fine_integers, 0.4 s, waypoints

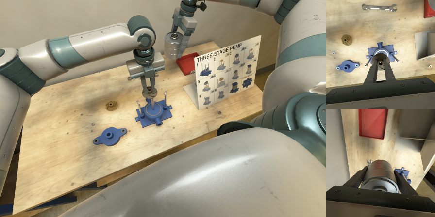R 635 -379 237, 3 24 -97, -100 9 0, 95. L 479 -157 208, 0 0 -100, -10 -100 0, 22. Base. Head -28 60. Camera 117 -37 689, 44 -23 -87, -47 -88 0
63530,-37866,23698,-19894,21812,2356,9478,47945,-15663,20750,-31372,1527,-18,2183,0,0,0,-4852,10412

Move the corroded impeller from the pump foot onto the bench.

63515,-37790,24222,-19847,21774,2534,8457,57611,-13300,15335,-31371,1510,-7,0,2,3,4,-4841,10405
